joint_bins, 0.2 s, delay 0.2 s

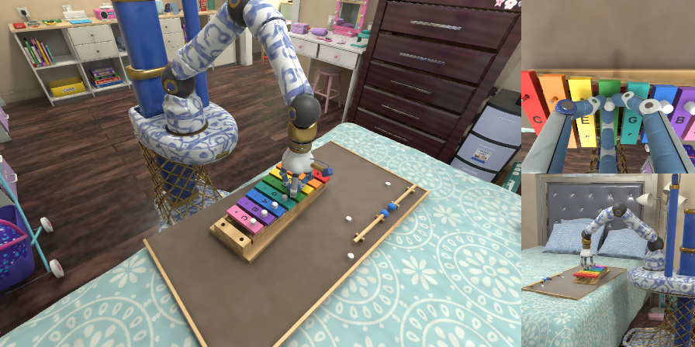R joints -34 43 -36 97 31 51 99, 546 69 87, 0 0 -100, -41 -91 0, 8, tips 0 -11 145, 13 7 145, -10 5 145. Torso joints 417. Base. Camera 872 -377 597, -56 53 -64, 68 73 1

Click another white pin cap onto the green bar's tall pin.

128 128 128 128 128 128 128 26 128 130 127 126 127 126 130 127 125 128 128 128 128
